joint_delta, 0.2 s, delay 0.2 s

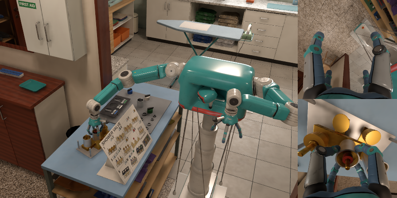R joints 20 72 -31 58 81 -73 20, 369 -679 86, -1 -1 -100, 80 -60 0, 48, tips 0 -30 123, 31 0 123, 0 31 123, -30 0 122. L joints 87 49 -59 110 -79 102 -10, 396 141 390, 0 0 -100, 0 -100 0, 126, tips 0 73 123, 73 0 123, 0 -73 123, -73 0 123. Torso joints 562. Base. Camera 1616 201 1348, -77 -31 -55, -39 92 2

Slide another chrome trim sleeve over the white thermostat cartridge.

R500500499499500500500505t500496500i503500500m500503500r497500500 Lr500500500 B500500500
